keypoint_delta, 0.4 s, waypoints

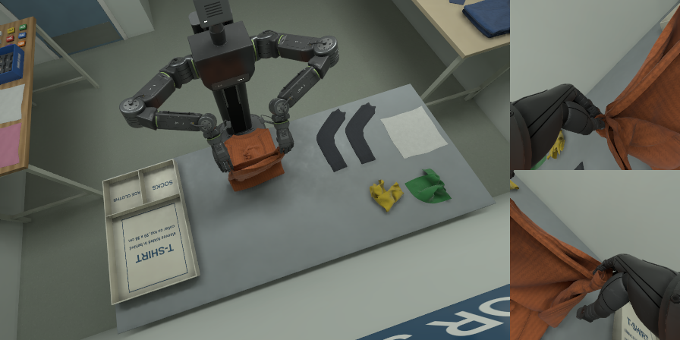R -184 936 391, 6 99 -12, 38 -14 -91, 60, tips 12 3 105, 18 76 106, 3 76 105, -11 76 102, -23 77 91. L 58 944 443, 4 99 -14, -22 14 97, 0, tips 13 -31 105, 18 -43 106, 3 -42 107, -11 -39 103, -23 -40 92. Base. Camera 1187, -6 93 35, 100 7 0

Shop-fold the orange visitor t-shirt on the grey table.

R500499501501500495498501503t500500500i496502500m502498500r500500500l500499500 L501500502498499497498499497t507456470i497525486m501516490r500500500l499500500 B590500502
